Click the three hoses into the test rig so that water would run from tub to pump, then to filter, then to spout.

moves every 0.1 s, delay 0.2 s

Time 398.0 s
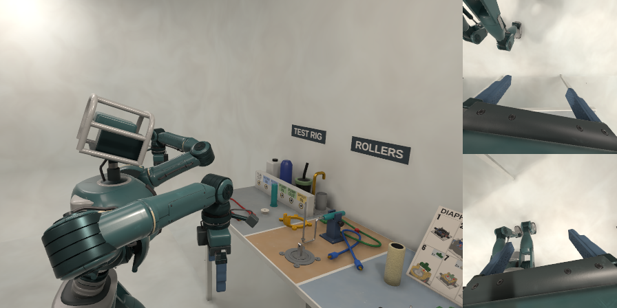C513 R500609408501600500523500403110e451557350 L419611591500600499477501597110e476567545

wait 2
R500500499501501500500
R501501497501503500500
R502501495502505500500
R502501494503507499500e494509494
R502502492504508499500e493512492
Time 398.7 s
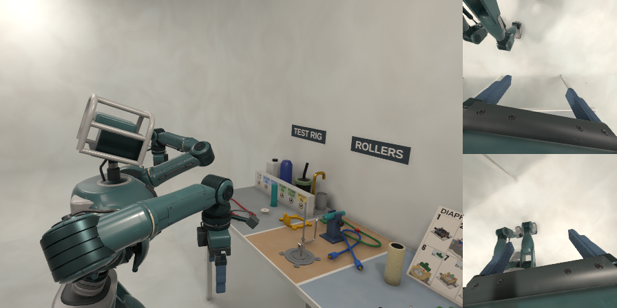C513 R500609407501600502519502402110e451559349 L419611591500600499477501597110e476567545

R503504491505509500500e494515491
R504505491506511500500e494519490
R505507492507512500500e494522490
R505508494508512501500e496524490
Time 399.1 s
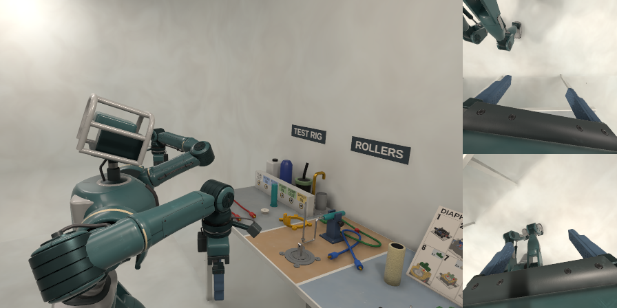C513 R501611403502600510505509401110e448566345 L419611591500600499477501597110e476567545

R505510496508512501500e498527490
R506512498508512502500e501529491
R507513502509511503500e505531493
R508513506509510504500e509532495
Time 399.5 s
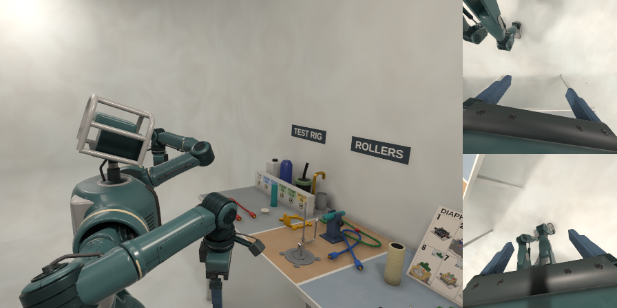C513 R504615401503598522487522403110e447577341 L419611591500600499477501597110e476567545

R508514510508509504500e514532498
R509514515507508505500e519531500
R510513519506507505500
R510512523505505505500e525524507 Le500500500
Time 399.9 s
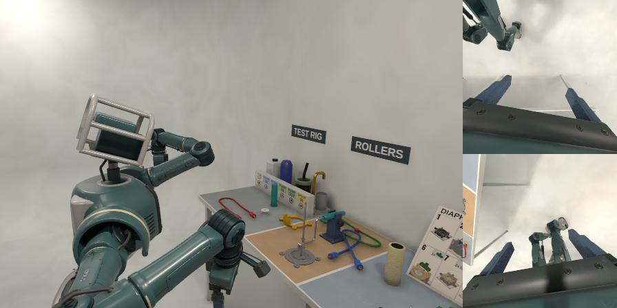C513 R507621405500594534471532410110e453591340 L419611591500600499477501597110e476567545

R510511527503504505500e530520509
R510508530501502504500e533514512
R509507530499502504500e532509514
R509504530498501503500e533504517
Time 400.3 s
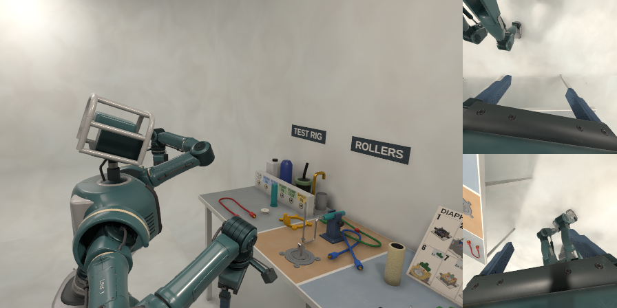C513 R512626418495592538463534413110e466600344 L419611591500600499477501597110e476567545

R507503530496500502500e534498520
R507503529494501500500e531493519
R506501526492501499500e529487520
R506499523491501498500e527483521 Le500499500
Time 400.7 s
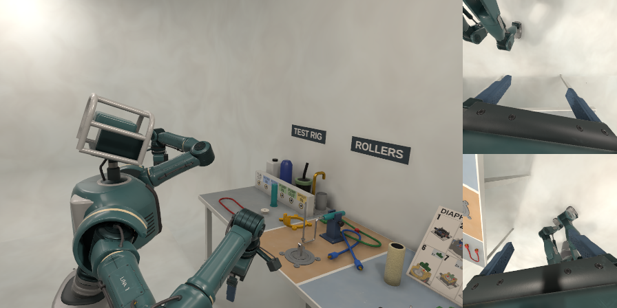C513 R515628430493594533461528412110e480600353 L419611591500600499477500597110e476567545

R506499520490501497500e524481522
R506498517489502496500e521479521
R507497513489503495500e517476520
R507497509490503495500e513477518
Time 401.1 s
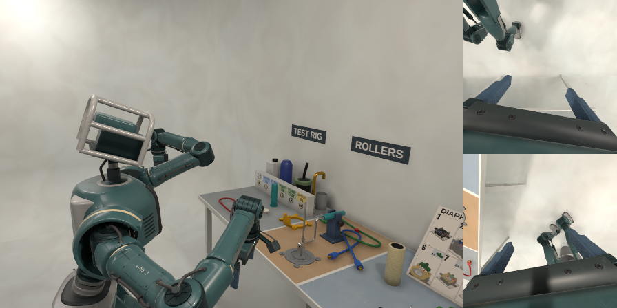C513 R517627439497598518460515410110e490592362 L419611591500600499477501597110e476567545

R507496507491503494500e510478517
R507495505491503494500e507478514
R506496503492503495500e505479513
R506496501493503495500e503482511
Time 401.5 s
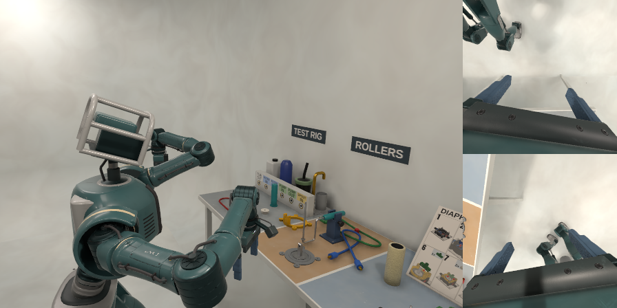C513 R520625442506600504457506410110e495582370 L419611591500600499477500597110e476567545

R505496500494502495500e502485509
R504497500495502496500e502489508
R503498500e501492506
R502499499499501499500
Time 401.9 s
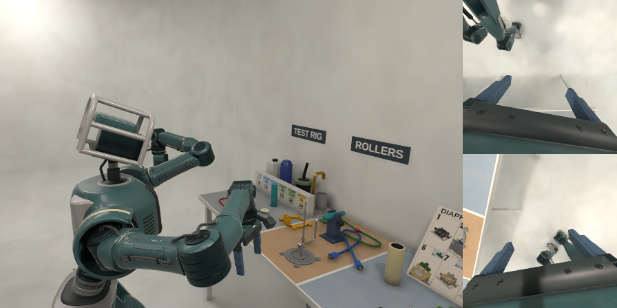C513 R522624443513599494453501412110e496575374 L419611591500600500477500597110e476567545

R500499499
hold
hold
hold
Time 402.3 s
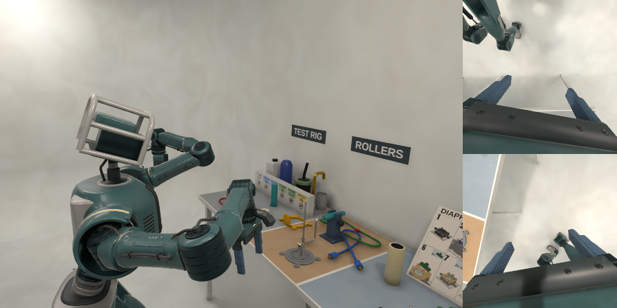C513 R523623443514599493453500412110e496574374 L419611591500600499477501597110e476567545

B501501500
B502503501
B504506502
B506509503
B508513504
B511516505
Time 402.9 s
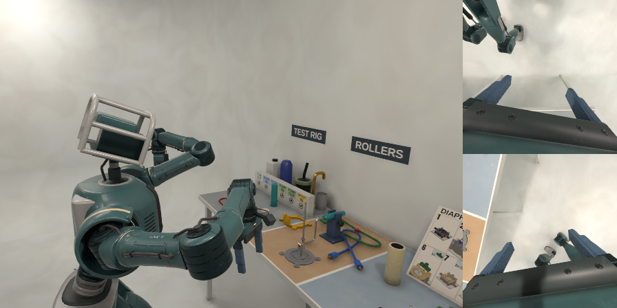C513 R523623445514599493453500412110e497574377 L419611593500600500477500597110e477567548

R500500501 B513518506
R501500501499500500500 B514521507
B515524508
B517526508
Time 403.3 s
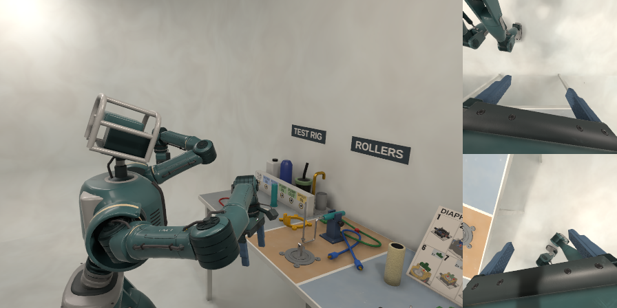C513 R527623455514599493454500411110e502574388 L420611601500600499475501597110e479567558

B519528509
B521530510
B522532511
B523534511
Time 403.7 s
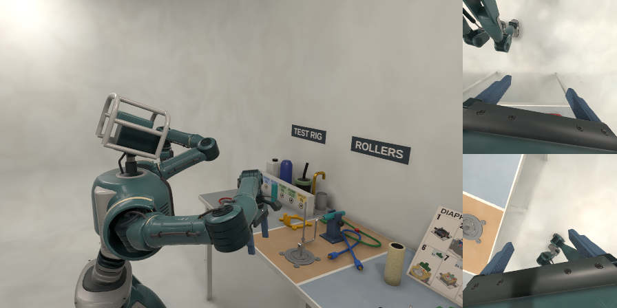C513 R532623471514599493457500410110e510574405 L421611614500600500473500596110e481567573

B524536511
B525538512
B525538513
B525538513
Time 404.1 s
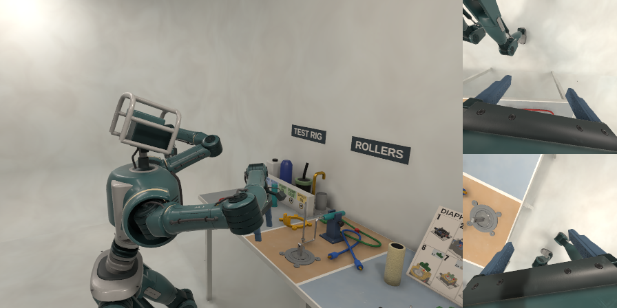C513 R538623492514599494460500408110e518574426 L423611632500600500469500595110e484567593

B526539513
B527540513
B527540513
B526540512
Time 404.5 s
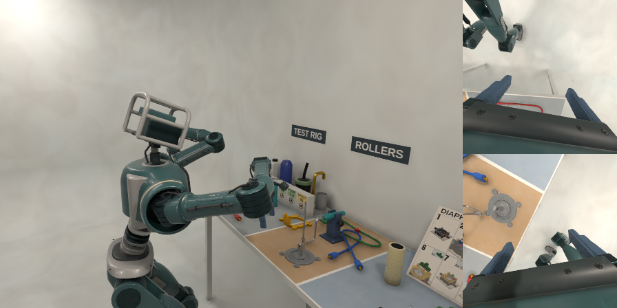C513 R545623520514599494464500407110e527574449 L423611654500600499465501594110e486567615

B526539512
B525538512
B525538513
B524537512
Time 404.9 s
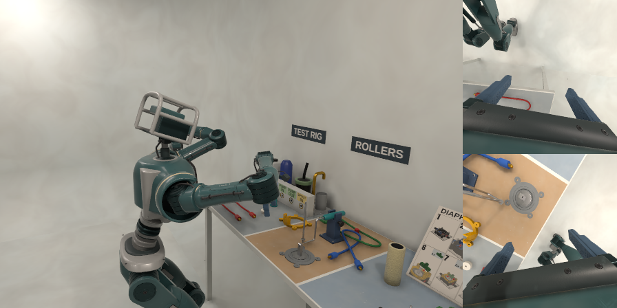C513 R549623541515599494467500406110e534574473 L423611671500600499462501593110e487567637

B524535512
B523533511
B521532510
B519530509
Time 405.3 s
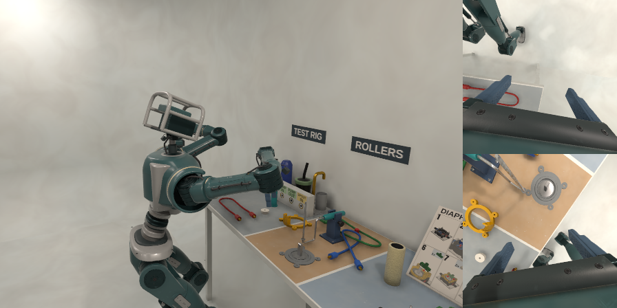C513 R553623564515599495471500404110e540574495 L422611690500600499459501591110e487567658

R499500500 B518527509
B517525508
B515522507
B513520507
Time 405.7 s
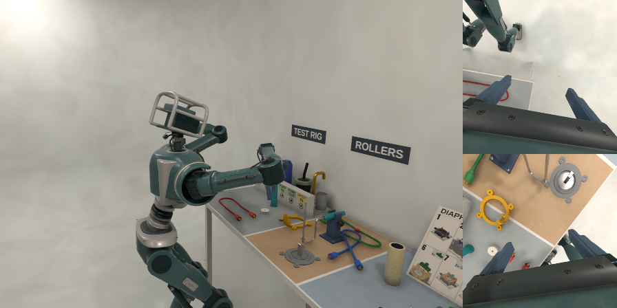C513 R555623583515599495473500404110e544574512 L421611704500600499456501590110e487567673

B512517506
B510514505
B508511503
B505508502
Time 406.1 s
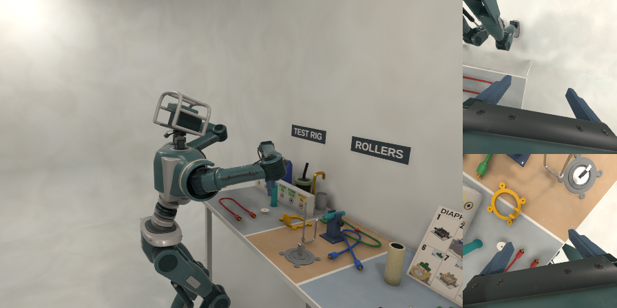C513 R556623595515599496475500403110e547574524 L420611714500600499454501589110e487567683

B503505502
hold
hold
hold
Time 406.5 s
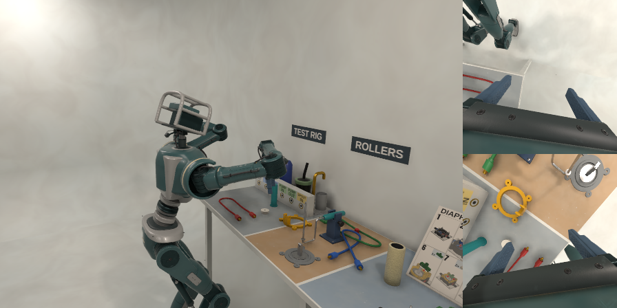C513 R556623599515599496476500403110e548574527 L419611717500600499454501589110e486567687

hold
L501500501500501500500
L502499503501503500500
L504499505501506499500e500501501
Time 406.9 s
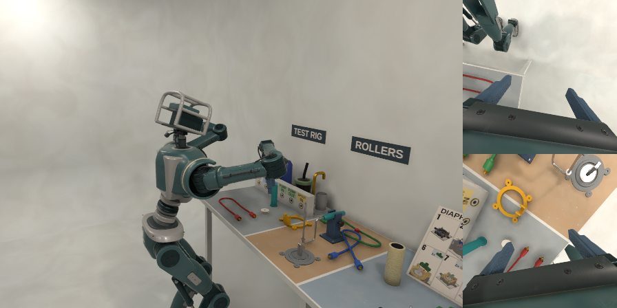C513 R556623599515599496476500403110e547574527 L419611717500600499454501589110e486567686

L506498507501508498500e500502502
L507498510502511498500e501503501
L510497512503513498500e501504501
L512497513503515498500e502504500
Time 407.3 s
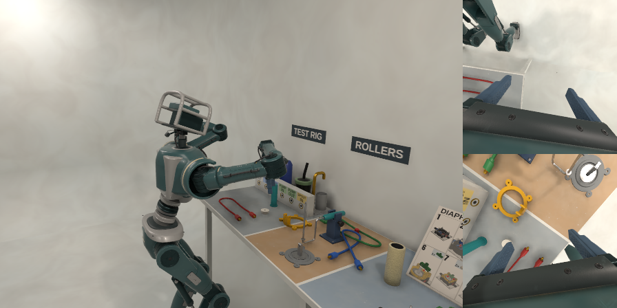C513 R556624599515599496476500403110e547574527 L421611720502600501463500593110e486567687

L513496514504518498500e502504500
L515496516504521498500e501504501
L518496517504523497500e502505501
L521496518505525497500e502506501
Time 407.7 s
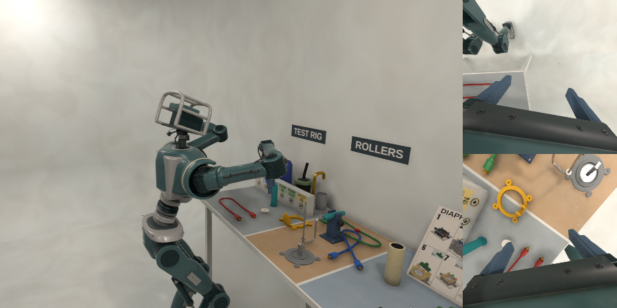C513 R556623599515599496476500403110e547574527 L426609726506600505487495599110e487569687

L523495518506527497500e502506501
L524494517506529497500e501506502
L518493515505529500500e501509504
L497490507504521507500e499515510
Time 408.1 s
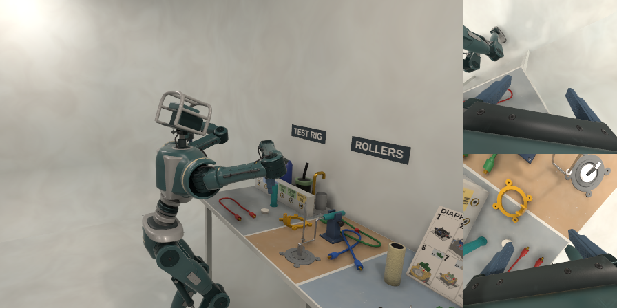C513 R556623599515599496476500403110e548574527 L436607734513599509526488596110e488572687

L469486493501507515500e497520516
L452482481499494521500e495523519
L449478473498487523500e493526521
L454474466497485524500e491527521
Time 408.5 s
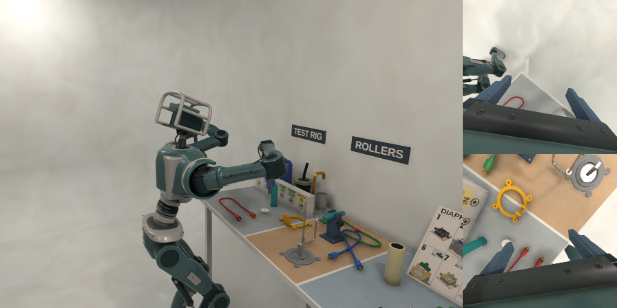C513 R556624599515599496476500403110e547574527 L430602734500600510548491587110e487580693

L461470460496485524500e490527520
L470467456496484524500e489528519
L480466452497482524500e485529520
L490466449497481524500e484530519
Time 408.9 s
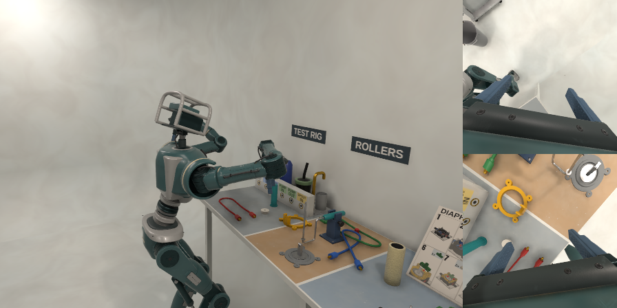C513 R556623599515599496476500403110e547574527 L412590718464593502529509595110e482591702

L501468447497481524500e482531518
L511472446498481524500e479530517
L521479446500481523500e477530516
L529487448501481522500e475530515
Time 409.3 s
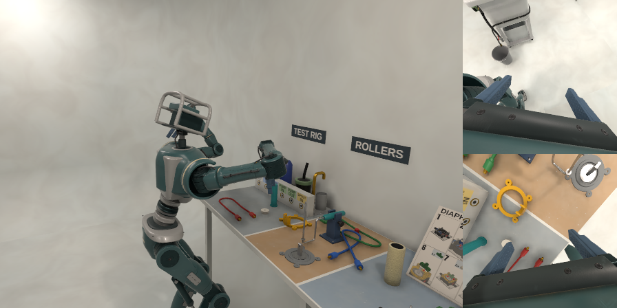C513 R556624599515599496476500403110e547574527 L410576697436575485498518598110e475604709

L536497450502480521500e474530513
L541507451503478518500e469526515
L540514455502469509500e459514521
L538515464501458496500e449500527
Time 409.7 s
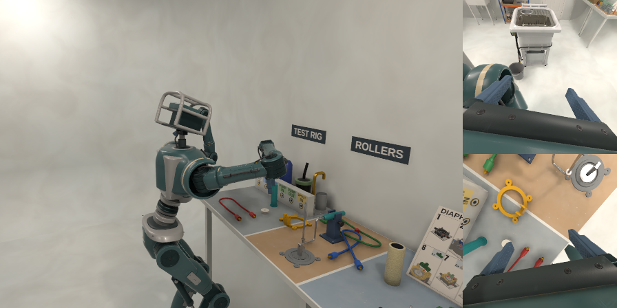C513 R556624599515599496476500403110e547574527 L423572675421552467467510594110e463616715

L539512478502452486500e445490527
L543508493504451481500e445483522
L547505506507452480500e443483518
L550503516510457483500e449480513
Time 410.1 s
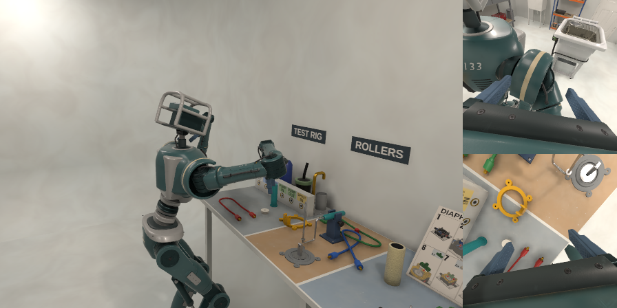C513 R556624599515599496476500403110e547574527 L440577663457557430421513559110e441613725

L547502513509473491500e473479507
L540504502506489498500e496483503
L535507495504497502500e506484501
L532509494504499503500e508487501
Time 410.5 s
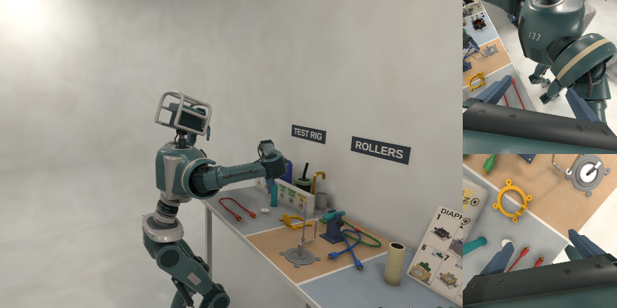C513 R556623599515599496476500403110e547574527 L460579667505570428405525518110e429605728

L531511495504499502500e509487500
L530514496505499502500e507486500
L528515497505498502500e505486500
L526516499505498502500e504486500
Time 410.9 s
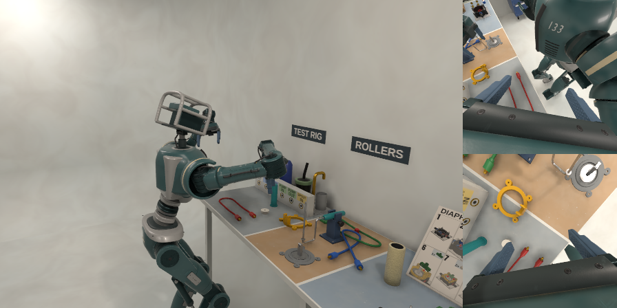C513 R556623599515599496476500403110e548574527 L474583665502574433404519519110e433599729

Re500499500 L525518501506498502500e504486499
L523519502507498502500e504487499
L521519503507498502500e504488499
L519519505507498502500e503488499
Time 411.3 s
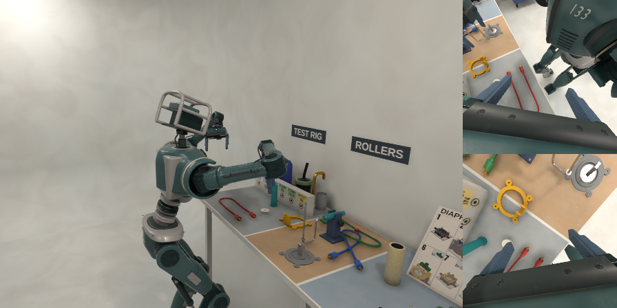C513 R556624599515599496476500403110e547574527 L485591665499580440403513519110e435594728

L517520507506498502500e501488499
L515520508506498501500e500490499
L513518509507498501500e500490499
L511517509507498501500e500490499
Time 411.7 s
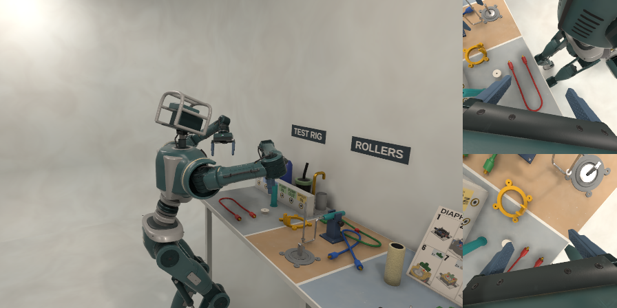C513 R556623599515599496476500403110e547574527 L493600668498585448402508517110e436589728

L510516509506498501500e500491499
L509516510505499501500e500492499
L507514510505499501500e500494499
L506513510505499501500e500494499
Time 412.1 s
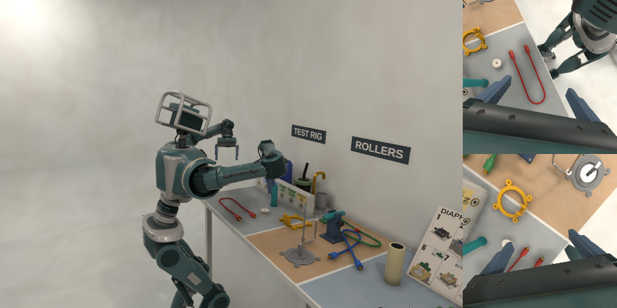C513 R556623599515599496476500403110e547574527 L497607672497590456401505515110e436585727

L505511509505499501500e500494499
L504509508504499501500e500494499
L503508507503499501500e500495499
L502507506503499500500e499495499
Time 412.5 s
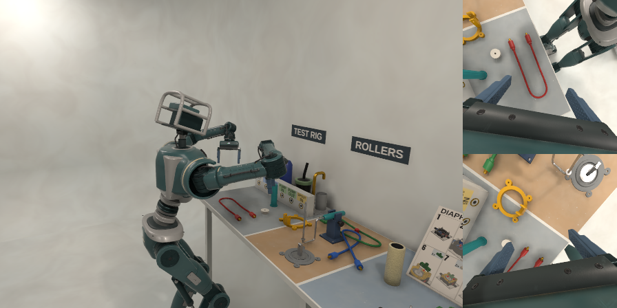C513 R556624599515599496476500403110e547574527 L500613676496593463401501514110e436583727

L502505505503500500500
L501503504
L501502502
L500501501
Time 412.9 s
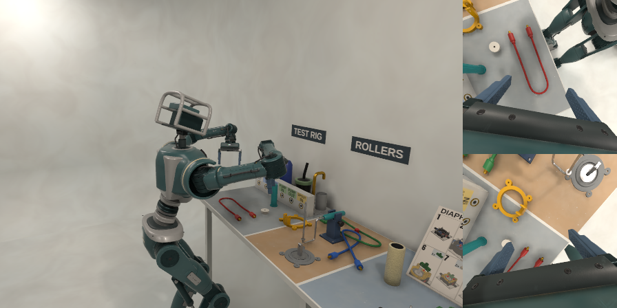C513 R556623599515599496476500403110e547574527 L501615678495594466401500514110e436582727

hold
hold
R493503503500503499474 L504505495500498500474
R484506507500507498460 L508511489499495500460
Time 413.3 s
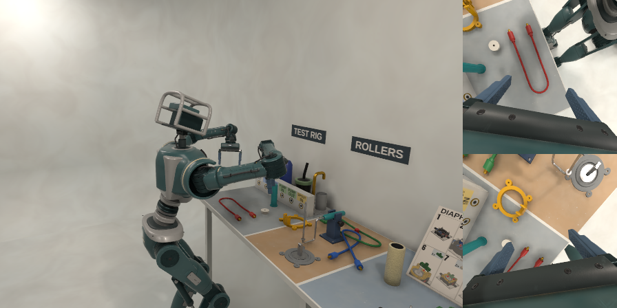C513 R556623599515599496476500403110e547574527 L501616679495594466401500514110e436582727

R473511512499513498460 L515520481498492500460
R463515516498517497460 L520526475497489500460
R456518519498519496460 L524531471497487500460e521504495
R453519520498521496463 L525532469497486500468e523505494
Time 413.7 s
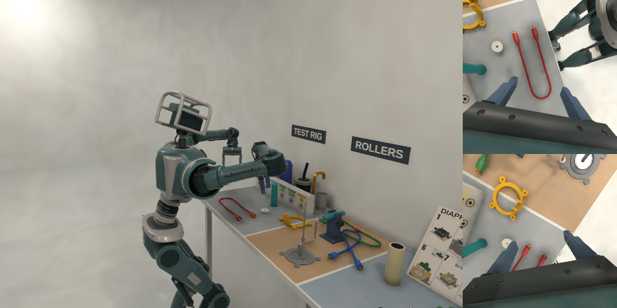C513 R543629605518598490456499410079e549572535 L508625670500593463400500500073e441584726

R453519520498522496500 L525532468496486500500
R453519521498522497500 L526533468496486499500
R452519521497522497500e493496559 L526533468497486499500
R452519520497522497500e488497559 L526533468497486499500
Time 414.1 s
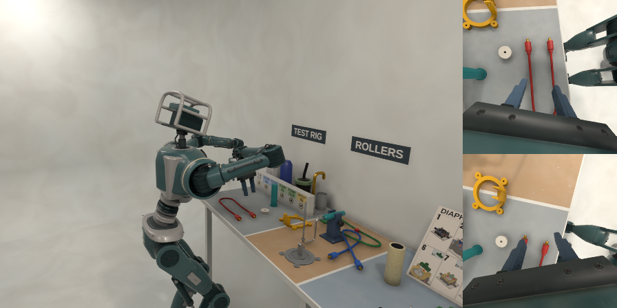C513 R525636613519597482433500426047e549570558 L518637658507591459402500482046e452587723

R454518519497521497500 L525531470497487498500
R458516517497519498500 L523529473497488498500
R468512513498514499500 L518522479497490498500
R479508509499509499500 L512514487498493499500
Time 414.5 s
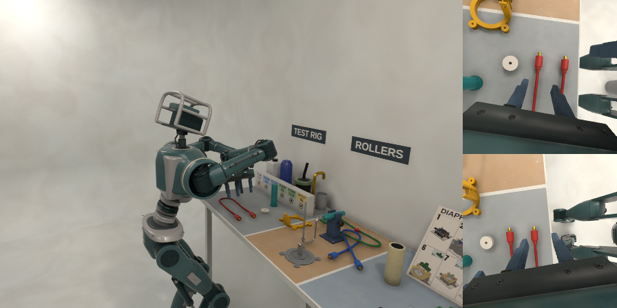C513 R505644620516594471413500450046e542570582 L529651645516589458407499464046e464593718

R490504504500505500500 L506506494
R497501502 L502503498
hold
R500500500 L500500500
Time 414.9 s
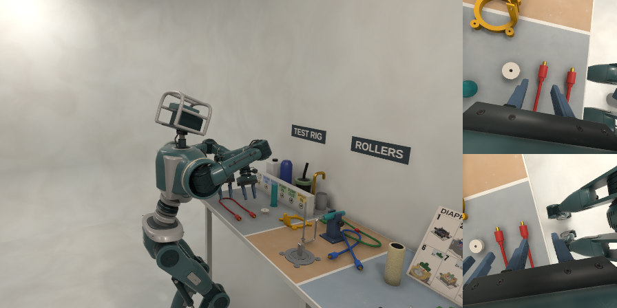C513 R499646623514594469409500458046e540571588 L532655641519588457409499458046e467595716

hold
hold
L501508495
L502518490
L503529484
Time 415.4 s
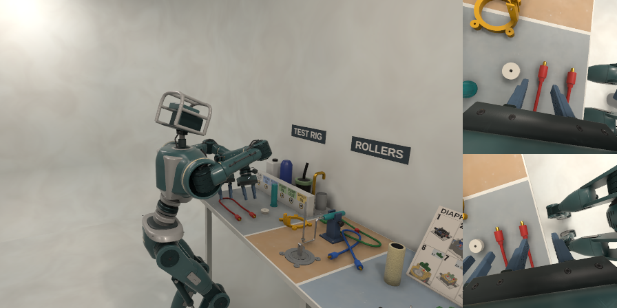C513 R499646623514594469409500458046e540571588 L532656640519588457409500458046e467595716

L503536481e516513487
L503534482e515515486
L504527486e512514488
L503519491
